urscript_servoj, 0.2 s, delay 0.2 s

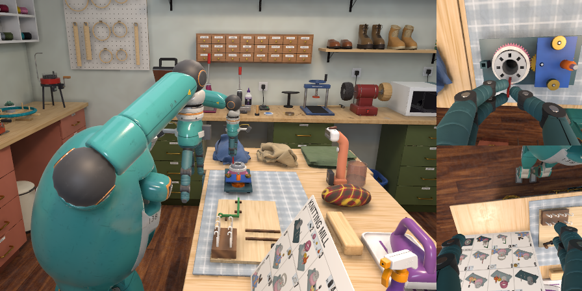R joints 118 88 -59 117 130 -112 -23, 307 -257 1218, 0 0 -100, 0 100 0, 126, tips 0 -75 146, 12 74 147, -12 74 147. L joints 72 112 -62 104 -77 85 -78, 363 529 1022, 0 9 -100, -2 -100 -9, 1, tips 0 9 146, 12 -9 147, -12 -9 147. Torso joints 468. Base. Camera 435 -989 1540, -9 95 -30, 100 9 1
servoj([2.0681, 1.5388, -1.0229, 2.0450, 2.2709, -1.9554, -0.4062]) # right
rq_move(0) # right
set_thumb([0.000, -0.075, 0.146]) # right
set_index([0.012, 0.074, 0.147]) # right
set_middle([-0.012, 0.074, 0.147]) # right
servoj([1.2536, 1.9557, -1.0873, 1.8218, -1.3399, 1.4763, -1.3655]) # left
rq_move(253) # left
set_thumb([0.000, 0.009, 0.146]) # left
set_index([0.012, -0.009, 0.147]) # left
set_middle([-0.012, -0.009, 0.147]) # left
set_torso([0.468])
set_base([0.000, 0.000, 0.0000])

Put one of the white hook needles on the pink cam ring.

servoj([2.0676, 1.5383, -1.0233, 2.0441, 2.2701, -1.9554, -0.4070]) # right
servoj([1.3133, 1.9172, -0.9929, 1.8997, -1.3185, 1.6014, -1.2183]) # left
rq_move(243) # left
set_thumb([0.000, 0.012, 0.145]) # left
set_index([0.012, -0.012, 0.146]) # left
set_middle([-0.012, -0.012, 0.146]) # left
set_base([0.000, 0.000, -0.0001])
